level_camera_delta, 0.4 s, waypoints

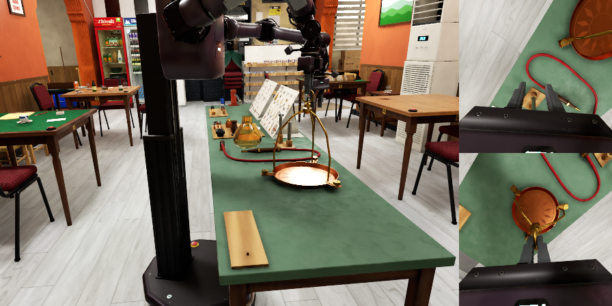R 288 146 1183, 0 100 0, 58 0 81, 6. L 395 250 1458, 0 100 0, -82 -1 -57, 37. Base. Camera 492, -1 31 95, 100 3 0

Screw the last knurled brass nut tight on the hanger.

R499500500500531500540 L500500500500500500500 B500500500
